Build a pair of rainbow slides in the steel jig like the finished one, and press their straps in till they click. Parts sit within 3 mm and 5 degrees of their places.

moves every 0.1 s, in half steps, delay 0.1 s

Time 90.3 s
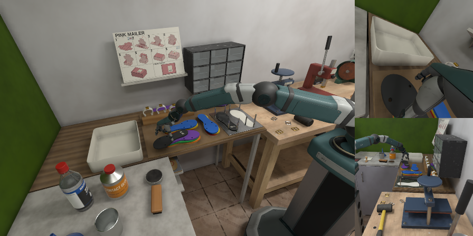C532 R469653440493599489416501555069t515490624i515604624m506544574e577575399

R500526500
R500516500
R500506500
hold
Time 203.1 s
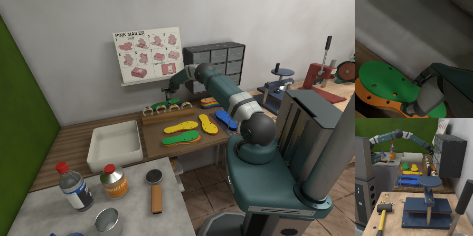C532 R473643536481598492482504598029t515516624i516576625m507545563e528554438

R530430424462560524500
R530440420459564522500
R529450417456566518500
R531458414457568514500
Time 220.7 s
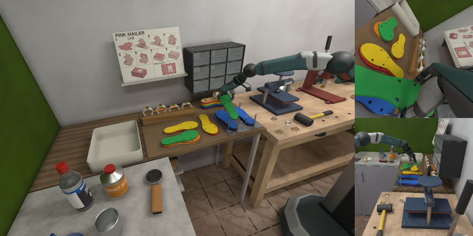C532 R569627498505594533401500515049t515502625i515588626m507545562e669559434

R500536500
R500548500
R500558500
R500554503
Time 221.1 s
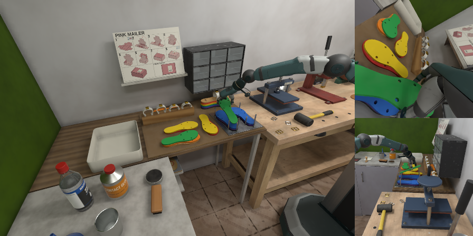C532 R569637499505594533401500515049t515502625i515588626m507545562e668563435

R499544506503498500500
R499546508
R500558507504496499500
R499562506
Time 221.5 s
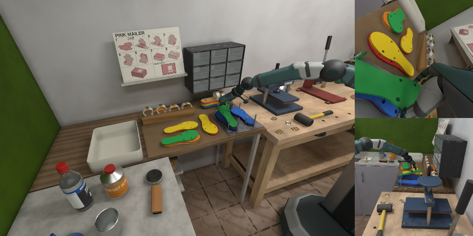C532 R569648500505594535401500513049t515502625i515588626m507545562e666569437

R501556504503498500500
R501538502
R500518500t500506500i501492500
R500508500t500502500i501497500
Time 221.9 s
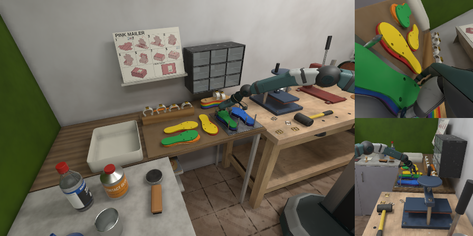C532 R569656501504593536401499512050t515502625i515588626m507545562e665574437

Rt500499500i500501500
Rt500497500i500504500
Rt500496500i500506500
Rt500488498i501516498m500499505
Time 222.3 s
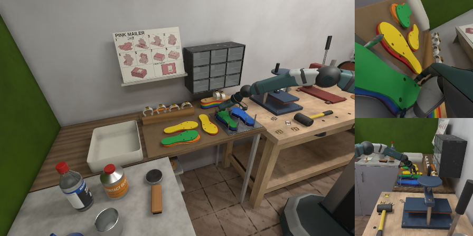C532 R569657501504593536401499512055t515498624i514591626m507545562e665575437

Ri501517497m500498507
Rt501495500i502515496m500499508
Rt501499500i501503499m500500506
Ri500497501m500500505
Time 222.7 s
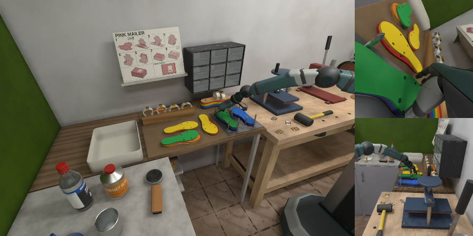C532 R569657501504593536401500512072t515488623i516608622m507543571e665575437

hold
hold
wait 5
R500498500
hold
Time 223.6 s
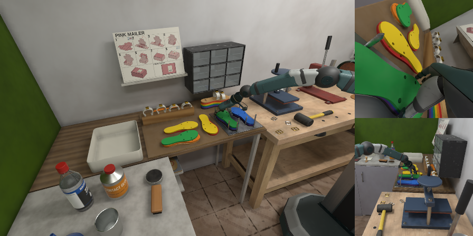C532 R569657501504593536401500512070t516489623i516604624m507543574e665575437

hold
hold
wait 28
R502482499
R504462495500498497500
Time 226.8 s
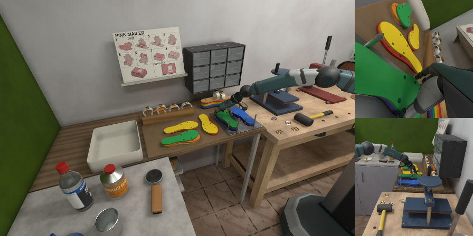C532 R569655501504593536401500512069t516489623i516604624m507543574e665574437

R516448478503488490500
R533446457505478479500
R554450431508464467500
R570462412510450459500
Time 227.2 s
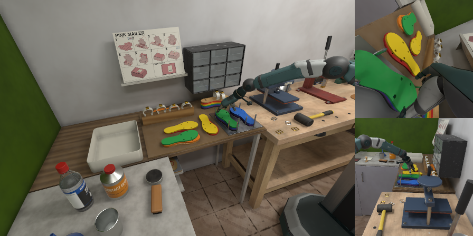C532 R576644492511590541401513497069t516489623i516604624m507543574e668558433

R577470402510444456500
R578474399507440455500
R573480403504442458500
R569486408502442462500
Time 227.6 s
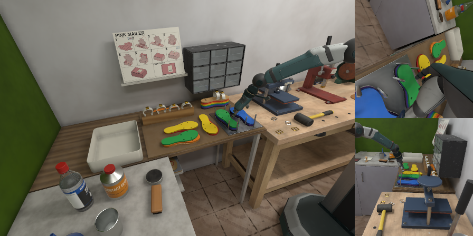C532 R592638472517583553419543459069t516489623i516604624m507543574e674541423

R569490408500440463500
R571492404499436461500
R572494401497432462500
R572496401494432465500
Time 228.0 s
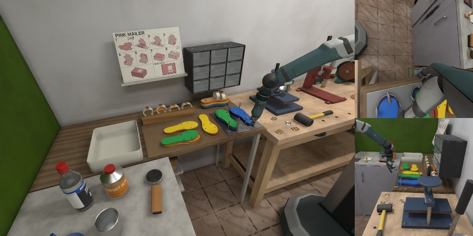C532 R607636453511579560460559430070t515489623i516604624m507543574e679531415

R570498402493432466500
R570500405491430467500
R569502408488430467500
R568504409487432468500
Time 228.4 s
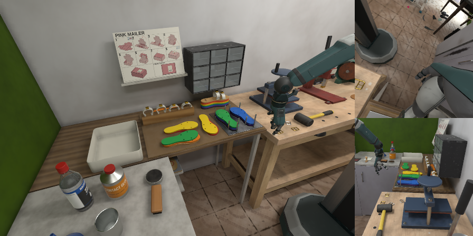C532 R621636433499581558513558420070t515489623i516604624m507543574e684525406

R564506412485432469500
R564506414483430470500
R564508417482430468500
R563508420481432470500
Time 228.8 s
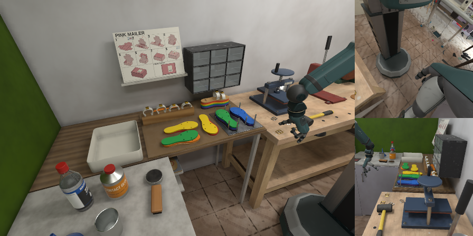C532 R634638413490588546562541434070t515489623i516604624m507543574e685522398

R561510421479432471500
R561510424478432469500
R559510425477434468500
R555512429478436469500
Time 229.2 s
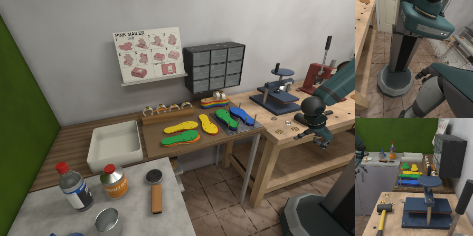C532 R648640395492596526594516469070t515489623i516604624m507543574e685522390

R544510441481448474500
R531508461486464481500
R514504482492480489500
R505502496
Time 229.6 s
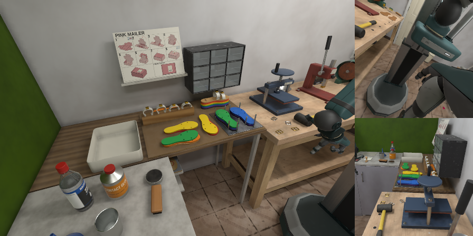C532 R655642385501599515600500497070t516489623i516604624m507543574e684524384

hold
hold
hold
hold
hold
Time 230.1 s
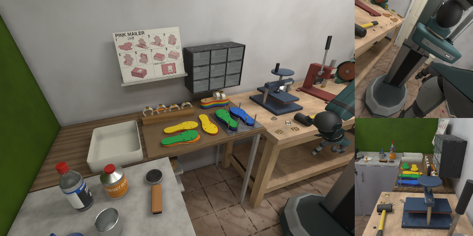C532 R655642385501599515600500497070t516489623i516604624m507543574e684524384

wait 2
B504500500
B512500499
B523500499
R496502501500500500500 B533500498
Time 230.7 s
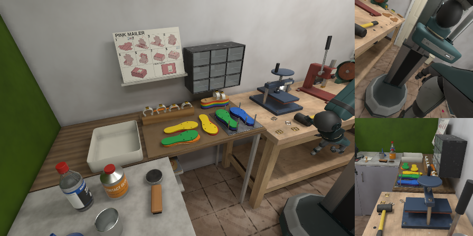C532 R652641384501599514600500497070t516489623i516604624m507543574e679524383

B543500497
B551500497
B558500496
B564500496
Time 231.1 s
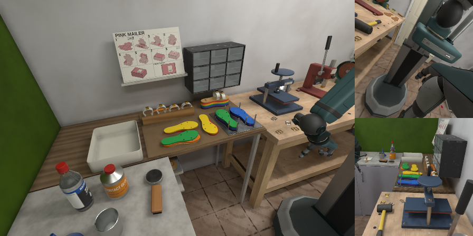C532 R634642380501599514600500496070t516489623i516604624m507543574e659524378

B567500496
B568500496
B568500495
B566500495
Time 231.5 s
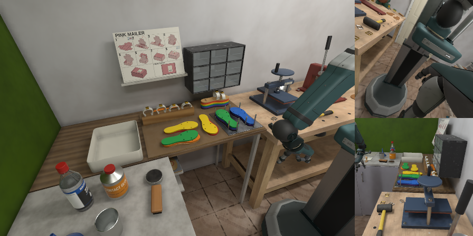C532 R605642374501599514600500495070t516489623i516604624m507543574e631524371

B561500496
B555500496
R503498500 B548500497
B540500497
